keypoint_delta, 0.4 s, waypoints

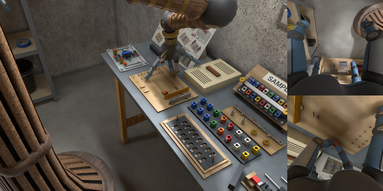R 153 750 1036, 13 99 3, -27 0 96, 11, tips 0 -16 179, 141 0 162, 0 14 179, -142 0 161. L -838 511 1305, 0 100 0, 98 0 -21, 195, tips 0 110 179, 110 0 179, 0 -110 179, -110 0 179. Base. Camera 788, 0 66 75, 100 0 0

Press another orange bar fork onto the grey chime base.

R500481500498500510503500489t500502499i495500504m501497499r504500503 L500500500 B500500500
